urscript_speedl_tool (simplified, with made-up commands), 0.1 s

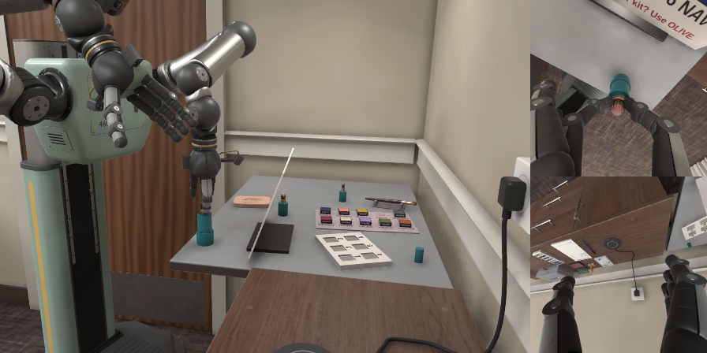R -180 108 707, 56 77 -30, 47 1 88, 126, tips 0 -75 145, 23 74 147, 0 74 147, -23 74 147. L -144 342 1031, -2 100 7, 23 7 -97, 13, tips 0 16 143, 23 -90 139, 0 -15 145, -23 -90 139. Base. Camera 440, 0 25 97, 100 -1 0

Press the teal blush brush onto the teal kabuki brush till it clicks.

right: speedl(in_tool([0.000, 0.000, 0.000, 0.00, 0.00, 0.00]), a=5)
right: rq_move(0)
right: set_thumb([0.000, 0.000, 0.000])
right: set_index([0.000, 0.000, 0.000])
right: set_middle([0.000, 0.000, 0.000])
right: set_ring([0.000, 0.000, 0.000])
left: speedl(in_tool([0.007, 0.002, -0.042, 0.00, 0.00, 0.00]), a=5)
left: rq_move(254)
left: set_thumb([0.000, 0.000, 0.000])
left: set_index([0.000, 0.000, 0.000])
left: set_middle([0.000, 0.000, 0.000])
left: set_ring([0.000, 0.000, 0.000])
set_base([0.000, 0.000, 0.00])
